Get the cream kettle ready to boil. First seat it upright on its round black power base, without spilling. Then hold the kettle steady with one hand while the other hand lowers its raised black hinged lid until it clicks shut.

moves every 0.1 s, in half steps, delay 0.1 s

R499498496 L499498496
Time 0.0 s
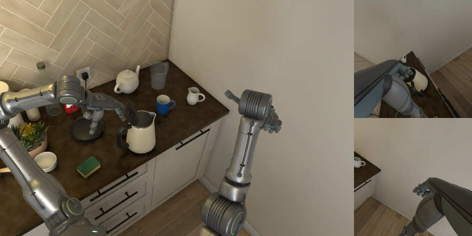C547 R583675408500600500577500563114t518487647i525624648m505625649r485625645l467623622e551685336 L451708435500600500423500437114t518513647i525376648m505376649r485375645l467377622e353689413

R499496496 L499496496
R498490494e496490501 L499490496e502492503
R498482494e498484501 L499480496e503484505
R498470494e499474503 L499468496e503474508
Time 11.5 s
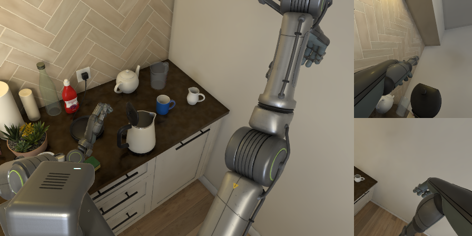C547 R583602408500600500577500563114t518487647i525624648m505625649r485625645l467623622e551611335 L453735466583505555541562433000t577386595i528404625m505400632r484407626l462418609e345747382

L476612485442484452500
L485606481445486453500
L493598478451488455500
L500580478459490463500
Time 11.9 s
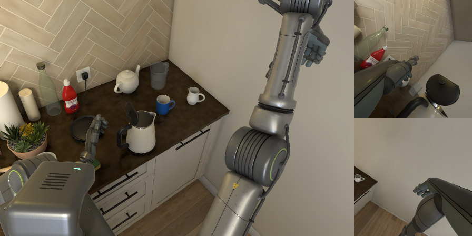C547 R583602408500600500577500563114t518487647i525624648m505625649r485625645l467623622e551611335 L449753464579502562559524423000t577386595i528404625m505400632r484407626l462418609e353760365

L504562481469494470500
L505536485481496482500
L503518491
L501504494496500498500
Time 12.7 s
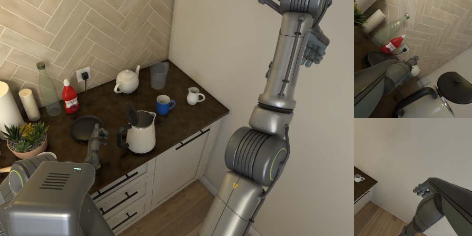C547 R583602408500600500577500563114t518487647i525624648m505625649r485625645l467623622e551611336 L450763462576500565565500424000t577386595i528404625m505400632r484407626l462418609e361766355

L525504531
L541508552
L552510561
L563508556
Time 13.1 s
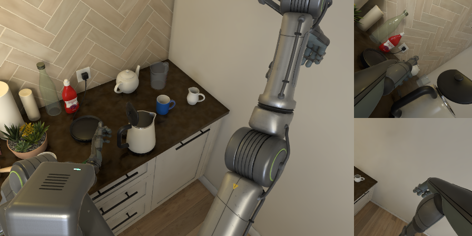C547 R583602407500600500577500563114t518487647i525624648m505625649r485625645l467623622e551611335 L453764466577500564564500423000t577386595i528404625m505400632r484407626l462418609e364767359

L569504543
L564500525
L554496510
L546498496
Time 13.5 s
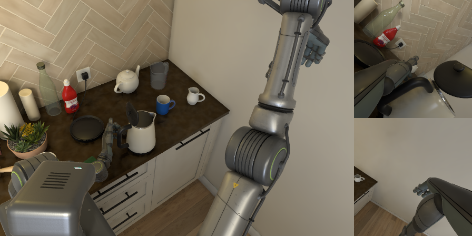C547 R583602408500600500577500563114t518487647i525624648m505625649r485625645l467623622e551611336 L464765474576500564564500424000t577386595i528404625m505400632r484407626l462418609e374772367

L537496487
L529498479
L518496473
L511498476t501501500
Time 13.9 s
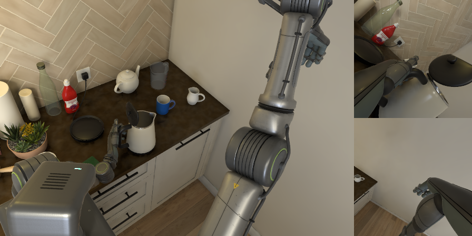C547 R583602408500600500577500563114t518487647i525624648m505625649r485625645l467623622e551611336 L470765473576500565565500424000t577386595i528404625m505400632r484407626l462418609e382775366

hold
L502498492t500501500
Lt499500500
hold
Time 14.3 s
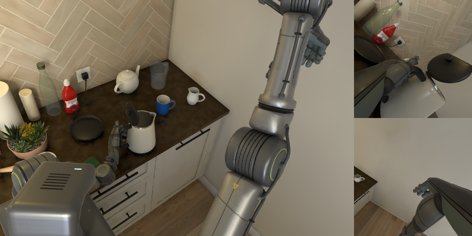C547 R583602408500600500577500563114t518487647i525624648m505625649r485625645l467623622e551611336 L471765470576500565565500424000t577387595i528404625m505400632r484407626l462418609e384776363

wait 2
Li500506498m500506497r500506497l501505497
Li499516491m500518490r501517490l502513491
Li499522484m501525482r501523483l502518485
Li499521478m501524477r501522477l502516481
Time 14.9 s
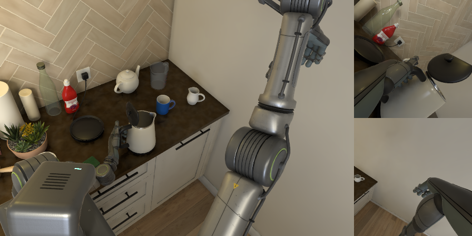C547 R583602408500600500577500563114t518487647i525624648m505625649r485625645l467623622e551611336 L471765470576500564564500424000t577387595i527417618m505414625r485420619l464428602e383776363

Li500517476m500519474r500518474l500503498
Li501507492m499507491r500507491l501501499
Lt498499500i500501499m500501499r500501499l501500499
Lt500499500i500501499m500501499r500500499l501501498
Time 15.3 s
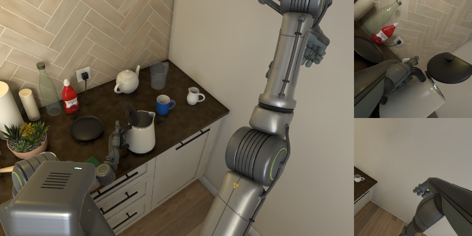C547 R583602408500600500577500563114t518487647i525624648m505625649r485625645l467623622e551611336 L472765471577500564564501423000t577387595i526436598m506435601r486440595l465437593e383776363

Li500501498m500501498r500501498l500501498
L498498497500500500500i500501498m500501497r500501498l500501498
Lt499500500i500501497m500501497r500501498
Ll500501498
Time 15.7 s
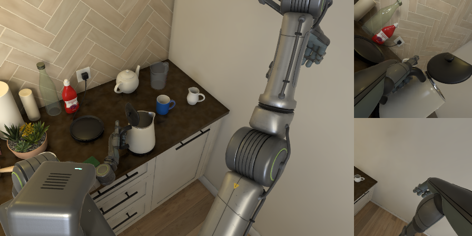C547 R583602408500600500577500563114t518487647i525624648m505625649r485625645l467623622e551611336 L472765471577500564564500423000t578386595i526436597m506436599r486440594l465439591e384776363

Lm500501497r500501498
Li500501498r500501498
Li500501498m500501498
Lm500501498r500501498
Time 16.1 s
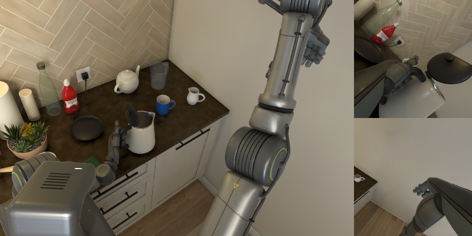C547 R583602408500600500577500563114t518487647i525624648m505625649r485625645l467623622e551611336 L471765471577500564564500423000t577386594i526437596m506437596r486441591l465439590e383776363

Li500501498
Rt506503501i500503499m500501500
Rt540528501i502515493m500510499r500504499 Lm500501498r500500499
Rt567563486i504532481m500526494r498516495l497505497
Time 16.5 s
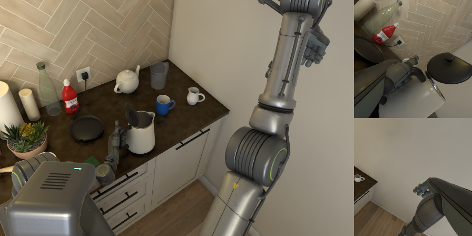C547 R583602408500600500577500563114t523490648i525626648m505626649r485625645l467623622e551611336 L471765471577500564564500423000t577386594i526438595m506438595r486442590l465439590e383776363

Rt561593462i506539472m500543483r496530486l493509494
Rt516601445i505532474m501538480r495537477l489516487 Lr500500499
Rt482573457m501527481r497523484l490517484
Rt474537479m500513488r498512490l493514486 Lm500501498
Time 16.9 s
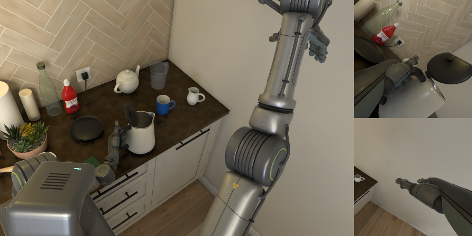C547 R583602408500600500577500563050t591600601i531664623m505672631r481662626l458634615e551611336 L471765470577500564564500423000t577386594i526438595m506438594r486442590l465439590e383776363

Rt485512495m500507494r499507492l496507492 L501498497r500500499
Rt492505498i500504495m500503497l498504495
Rl499503496 L499496498500498500500
L499494498502496499500
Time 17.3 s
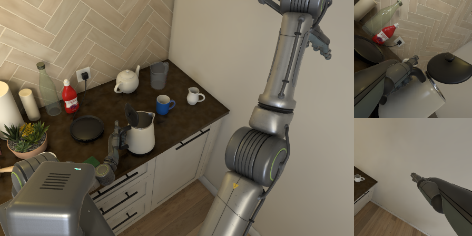C547 R583602408500600500577500563034t568623589i531667620m505682622r479672616l453642607e551611336 L471765470577500564564500423000t577386594i526438595m506439593r486442589l465439590e383776363

Rt501500500 L498490501504492499500
L497484502509486499500r500500499
L496478505511482498500l500501499
Rt499501500 L493472507514476496500
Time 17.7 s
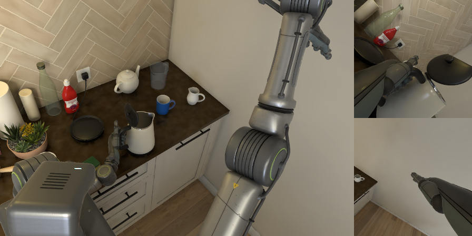C547 R583602408500600500577500563035t569623588i531668619m505682621r479672616l453642606e551611336 L470764471573497568568502427000t577386594i526439595m506440593r486442589l465439590e385777362

Rt498501500 L491468508517470496500t497499500i500500498m500500499r500500499l500501498
Rt499500500 L489464509518466495500t494497499
Rt499500500 L488458510521462496500t494497499i500501498m500500498r500500499
L485452510522460493500t493497499r500500499
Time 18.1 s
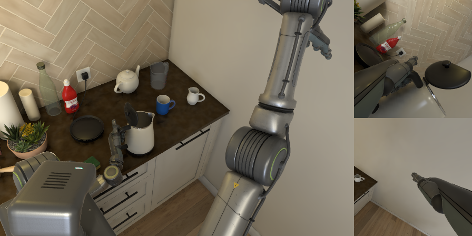C547 R583602408500600500577500563034t567623588i531668619m505682621r479672616l453643606e551611335 L469760474561489578579507439000t573384594i526440594m506440592r486442588l465440588e393779362

L468442502520460494500r500500499
L444426491514462493500t496498499i500500497m500500498r500500499
L419428482508464495500t497499499r500500499
L398444476505464497500i500500497m500500499
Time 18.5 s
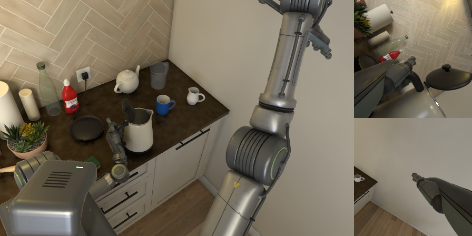C547 R583602408500600500577500563034t567623588i531668619m505682621r479672616l453643606e551611336 L462751475543481588590510458000t567382593i526442594m506441591r486442587l465440588e400781365

L386466472502462496500m500500499r500500499
L381482473504462495500t499500500i501500497
L380492471504460495500m500500498
L381496473504460495500r500500499
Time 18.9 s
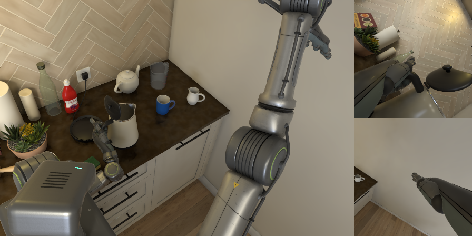C547 R583601408500600500577500563034t567623588i531668619m505682621r479672616l453643606e551611335 L443747472524480595597511477000t565381592i526444594m506442590r486443586l465440588e394779365

L383496472502460496500i500499496
L381496473502460496500m500500498
L383496472502462496500i500499497
L387496474505462497500i500500497r500500499
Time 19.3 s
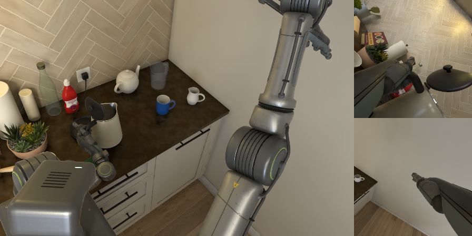C547 R583602408500600500577500563034t567623588i531668619m505682621r479672616l453643606e551611335 L423748469504480598599511499000t564381592i526445593m506443589r486443585l465440588e384776366

L399494478505466497500m500500498
L413494481505470497500
L428494485504476495500i501499497r500500499
L443494487502480496500m500500498
